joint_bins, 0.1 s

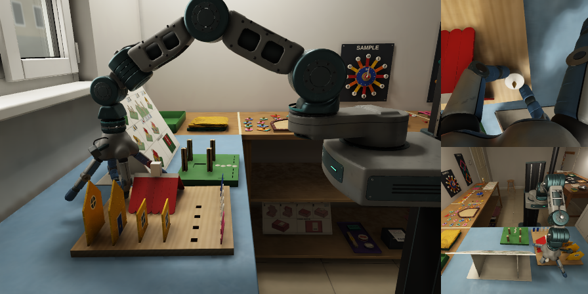R joints -15 16 55 74 0 51 49, 702 31 38, 0 0 -100, 64 -77 0, 32, tips 0 -25 158, 124 0 139, 0 26 158, -124 0 138. Torso joints 580. Base. Camera 376 774 382, 8 -95 -29, -100 -8 -1

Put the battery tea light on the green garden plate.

128 128 128 128 128 128 128 26 128 129 127 127 128 129 128 126 126 129 128 129 128 128 128 128
